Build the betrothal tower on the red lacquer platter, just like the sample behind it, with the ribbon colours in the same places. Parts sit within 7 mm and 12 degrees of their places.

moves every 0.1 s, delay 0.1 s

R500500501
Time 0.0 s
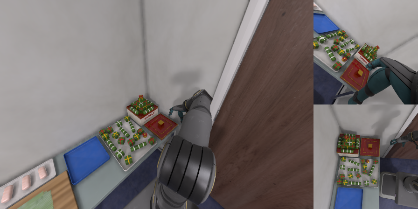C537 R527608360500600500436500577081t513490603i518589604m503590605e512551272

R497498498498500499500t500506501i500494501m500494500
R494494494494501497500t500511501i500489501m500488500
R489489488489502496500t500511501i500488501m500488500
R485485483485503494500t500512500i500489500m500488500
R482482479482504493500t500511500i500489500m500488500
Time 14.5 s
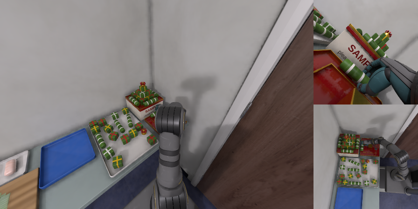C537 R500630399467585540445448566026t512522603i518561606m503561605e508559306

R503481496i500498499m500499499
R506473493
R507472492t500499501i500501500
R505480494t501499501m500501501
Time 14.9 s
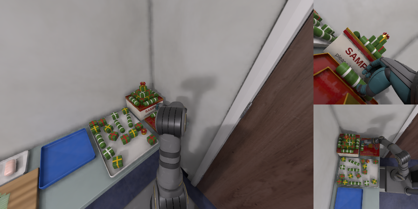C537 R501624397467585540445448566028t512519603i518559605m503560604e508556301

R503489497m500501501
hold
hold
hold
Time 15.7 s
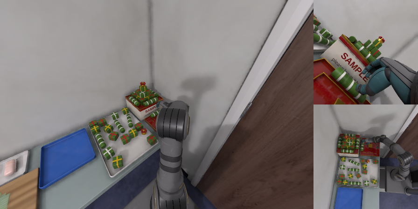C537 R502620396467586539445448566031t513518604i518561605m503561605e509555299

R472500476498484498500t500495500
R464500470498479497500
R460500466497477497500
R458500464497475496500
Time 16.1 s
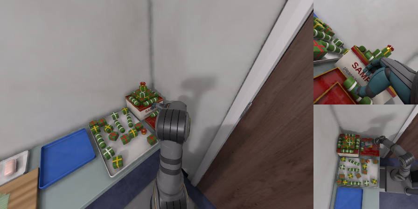C537 R491620387462588530431452553043t512512604i518567605m503567605e508554296

R457499464497475497500
R457500464497475496500
R456500465498475496500
R455500466498475496500
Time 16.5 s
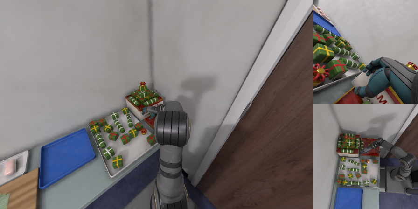C537 R479620376460590518418456536043t512512604i518567605m503567605e507553294

R454500468498475496500
R453500469499475496500
R452500471499475496500
R451500472499476496500
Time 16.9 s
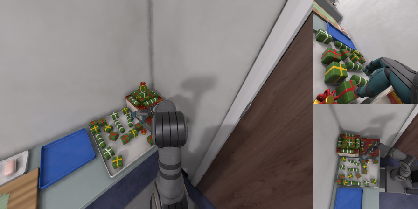C537 R461620363461592504408461508043t512512604i518567605m503567605e504553293

R450499473500476496500
R449500473500476496500
R449500474501475496500
R448500476501475496500
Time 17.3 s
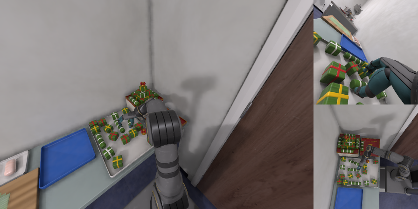C537 R447620355466594495407465486043t512512604i518567605m503567605e501554294

R448500477501475496500
R447500478501476496500
R446500478501476496500
R447500479502477497500
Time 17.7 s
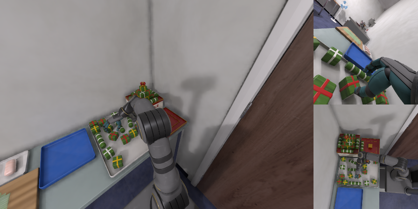C537 R428621346474596486415471456043t512512604i518567605m503567605e492558300

R454500481502479498500
R463500484502483498500
R477500490501489499500
hold
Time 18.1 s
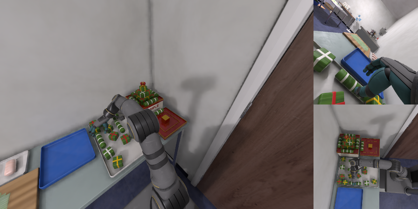C537 R414621341480597483425474439043t512512604i518567605m503567605e485563305

hold
R500499500
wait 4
R501499501
hold
hold
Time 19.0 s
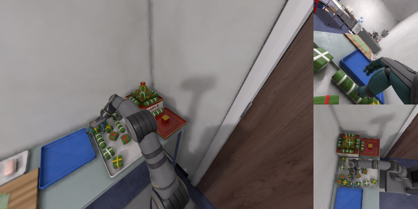C537 R414621340480597483426474438043t512512604i518567605m503567605e484563305

R501512501
R501524501
R501533500
R501532500
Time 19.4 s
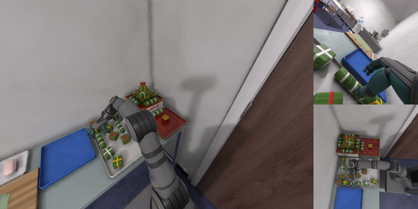C537 R414625341480597483426474438043t512512604i518567605m503567605e484564306

R501523500
hold
hold
R500501500
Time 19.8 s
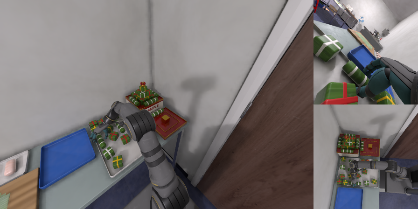C537 R414632340480597483426474438043t512512604i518567605m503567605e483566308

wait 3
Rt500503500i500498500m500497500
Rt500509500i500492500m500491500
Rt500512500i500489500m500488500
Rt500511500i500489500m500489500
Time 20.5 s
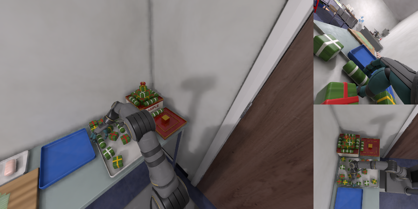C537 R414633340480597483426474438033t513516604i518563605m503562605e483566308

Rt500504500i500496500m500494500
Rt500502499i500501500m500499499
Rt501507498i500498499m500498498
Rt501512497i499495499m501497498
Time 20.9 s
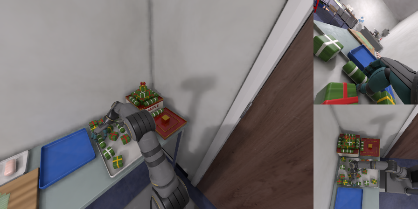C537 R414632340480597483426474438026t512519605i518558605m503558606e483566308

R500497501i499494498m501496498
R500485501t501512497i499493498m500494498
R502471501500501500500
R512457504501505499500
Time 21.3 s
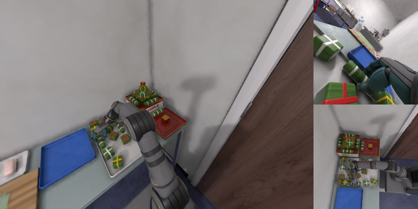C537 R414630341480597483426474438024t513521604i517558605m503557605e484565307

R524450509501510499500
R539456514501516498500
R549468518501520497500
R556478521502523497500
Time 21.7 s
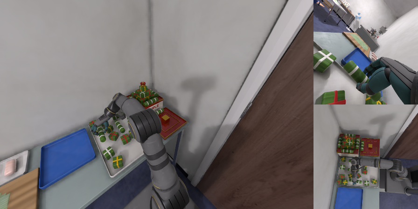C537 R420617343480597486420476445023t513521604i517558605m503557605e489560302

R559483522502524496500
R560486522501524496500
R560488521501524496500
R560491520501524496500
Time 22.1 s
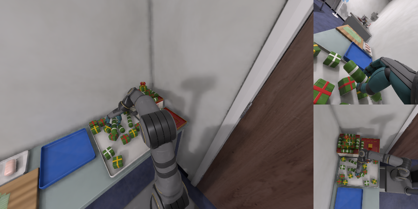C537 R439611350481598494408480467023t513521604i517558605m503557605e498554293

R560493518501524495500t499511497m501495499
R560496516500525495500
R560498515500525495500
R561501513499525496500
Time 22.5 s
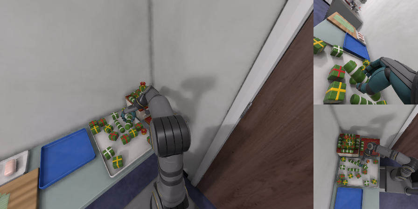C537 R461608357485599500401485498023t512521604i517558605m503557605e506551284

R561504512499524496500
R561507510499524496500
R561510509499524495500
R562513508499524495500
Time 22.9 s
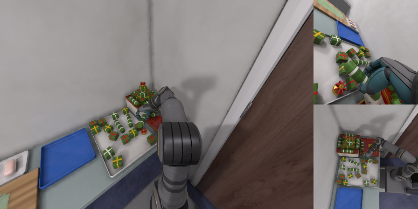C537 R482610361489599502404489526023t512521604i517557605m504558606e509550279

R562516506498525496500
R562518505498525496500
R562520504498525496500
R563521503498524496500
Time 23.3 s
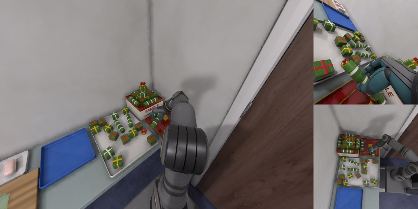C537 R502615362494600503415494552023t512521604i517557605m504558606e511550277

R562522503498524496500
R554519502497521497500
R543516502498517497500
R527509501499511498500
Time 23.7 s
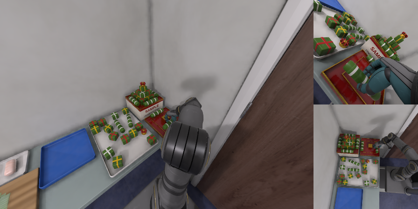C537 R522622363498600501431498572023t512521604i517557605m504558606e512550279

hold
hold
R501500501
hold
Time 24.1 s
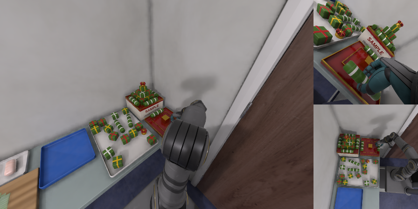C537 R527624363500600500436500577023t512521604i517557605m504558606e512550280

hold
R499505500
R499510500t501511498i501494499m500494498
R499512500
R499512500
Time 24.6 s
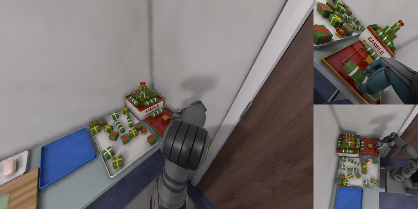C537 R527625363500600500436500577023t512521604i517557605m504558606e512550281

R500511500
R500511501
R500508501
hold
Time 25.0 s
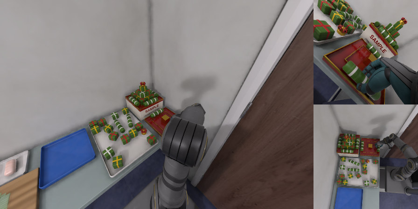C537 R527630363500600500436500577023t512521604i518557605m503557606e512551283

hold
hold
hold
Rt502511497
hold
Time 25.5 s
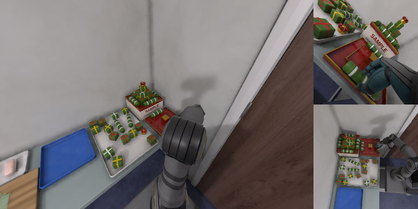C537 R527630363500600500436500577023t512521604i518557605m503557606e512551283

R499500500
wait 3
Rt501509498i499496499m500496499
Rt500503500i500498500m500499500
Rt500499500i500501500m500501500
Rt500499500i500501500m500501500
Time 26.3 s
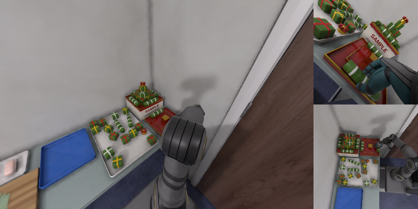C537 R527630363500600500436500577025t513520605i518558605m503558606e512551283

Rt500498500i500502500m500502500
Rt500498500i500502500m500502500
Rt500495500i500506500m500507500
Rt500490500i500511500m500511500
Rt500489500i500511500m500511499
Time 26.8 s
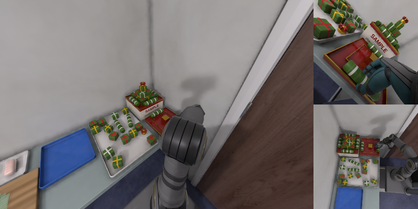C537 R527630363500600500436500577031t513517605i518561605m503561606e512551283

hold
hold
Rm500501500
R499498501
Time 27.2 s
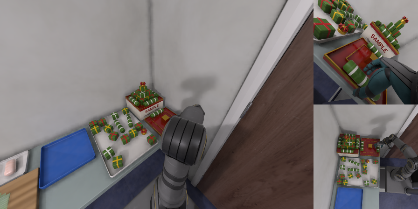C537 R527630363500600500436500577053t513507605i518572605m503572605e512551283

R496487501
R490476502500502500500
R473470505499508500500
R455471508499513500500
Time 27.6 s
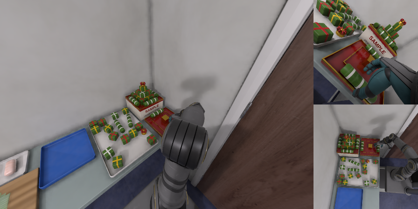C537 R525626363500600500437500578053t513506605i518572605m503572605e512550281

R441474510500517500500
R435477510500518500500
R432479509501519500500
R431482509501520500500
